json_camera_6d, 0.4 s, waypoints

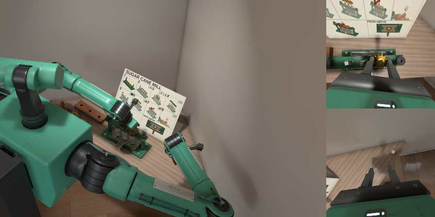R 117 269 1548, 33 61 72, 19 70 -68, 41. L -152 101 1732, 20 44 87, 72 53 -44, 39. Base. Camera 1443, 8 -70 -71
{"right": {"position": [0.117, 0.269, 1.548], "rotation": [0.924, -0.366, -0.115, 0.194, 0.705, -0.682], "gripper": 0.041}, "left": {"position": [-0.152, 0.101, 1.732], "rotation": [0.659, -0.722, 0.211, 0.724, 0.533, -0.439], "gripper": 0.039}, "base": [0.000, 0.000, 0.000]}

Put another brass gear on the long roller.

{"right": {"position": [0.117, 0.269, 1.548], "rotation": [0.923, -0.366, -0.115, 0.194, 0.705, -0.683], "gripper": 0.041}, "left": {"position": [-0.164, 0.099, 1.701], "rotation": [0.659, -0.722, 0.212, 0.724, 0.532, -0.440], "gripper": 0.039}, "base": [0.000, 0.000, 0.000]}
